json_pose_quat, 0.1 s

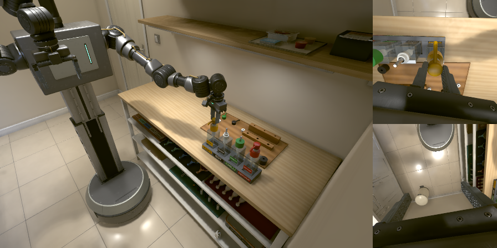R 373 -103 510, 0 0 -100, 0 100 0, 110. L 686 448 216, 0 0 -100, -98 21 0, 29. Base. Camera 1206 -198 819, -60 51 -61, 66 75 -2
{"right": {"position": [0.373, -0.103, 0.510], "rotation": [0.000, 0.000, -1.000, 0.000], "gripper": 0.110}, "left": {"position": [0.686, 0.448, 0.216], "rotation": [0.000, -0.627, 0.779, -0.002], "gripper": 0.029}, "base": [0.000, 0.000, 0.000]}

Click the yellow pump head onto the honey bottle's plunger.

{"left": {"position": [0.686, 0.448, 0.207], "gripper": 0.021}}
